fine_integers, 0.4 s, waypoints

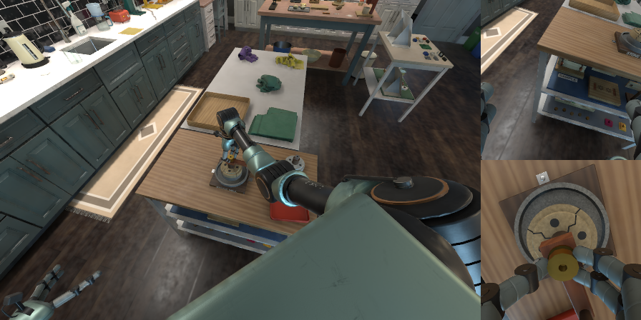R 613 -270 160, 0 0 -100, 47 -88 0, 21, tips 0 -19 145, 12 20 146, -12 18 146. L 431 367 179, 65 -57 -50, -56 -81 18, 126, tips 0 75 145, 12 -74 147, -12 -74 147. Base. Head -30 52. Camera 118 -36 841, 53 -31 -79, -50 -87 0
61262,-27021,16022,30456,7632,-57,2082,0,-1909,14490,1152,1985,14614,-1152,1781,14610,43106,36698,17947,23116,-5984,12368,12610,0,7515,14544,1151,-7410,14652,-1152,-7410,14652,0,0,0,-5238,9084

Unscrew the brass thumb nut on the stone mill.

61359,-27065,16222,23887,20372,-63,520,0,291,13490,1151,185,13914,-1152,281,14010,43139,36689,17940,23115,-5995,12374,12610,0,7516,14544,1151,-7410,14652,-1152,-7410,14652,73,5,-1,-5166,9099
